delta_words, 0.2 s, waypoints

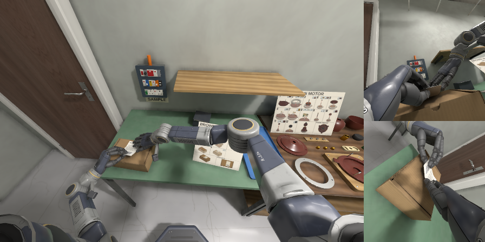R -177 600 413, 5 95 30, -99 0 15, 29, tips 55 104 74, 27 143 97, 4 153 101, -18 145 97, -40 120 88. L -302 563 352, 69 36 63, -2 88 -47, 0, tips 15 -40 124, 22 -50 125, 4 -51 126, -12 -52 120, -28 -49 110. Base. Head 0 43. Camera 670, 0 68 73, 100 0 0

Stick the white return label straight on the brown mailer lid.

R down 18 tipaway 0 open 1t500500500i500500500r500500500l499502497 L right 1 up 2t501497499i500503499m500502499r500500500l500500500 B500500500
